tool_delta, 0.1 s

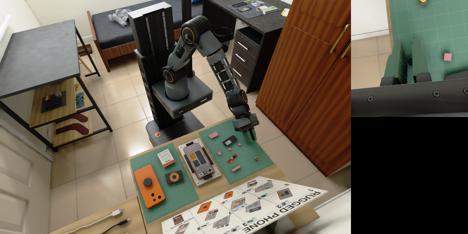R 281 719 442, 29 65 -70, -93 0 -38, 11. Base. Camera 749, -6 77 63, 100 8 0

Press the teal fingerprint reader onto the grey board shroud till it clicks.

R516505487500500500489 B500500500
